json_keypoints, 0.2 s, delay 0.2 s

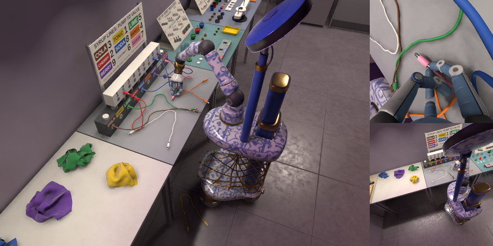R 504 -78 871, -3 58 -82, 2 -82 -58, 14, tips 0 28 103, 8 0 144, -9 0 144. Base. Camera -143 1226 2169, 27 -62 -74, -92 -39 -1
{"arm": {"points": [507.2, -147.1, 969.5, 503.6, -64.2, 881.2, 504.2, -91.9, 861.6], "thumb": [0.0, 28.2, 102.7], "index": [8.1, -0.4, 143.9], "middle": [-8.6, 0.3, 144.3]}, "base": [0.0, 0.0, 0.000]}

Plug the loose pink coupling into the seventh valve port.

{"arm": {"points": [507.2, -147.1, 969.6, 503.6, -64.6, 881.0, 504.2, -91.5, 862.0], "thumb": [0.0, 28.2, 100.7], "index": [-7.9, -1.8, 134.4], "middle": [6.3, -0.8, 136.3]}, "base": [-0.1, -0.1, 0.000]}
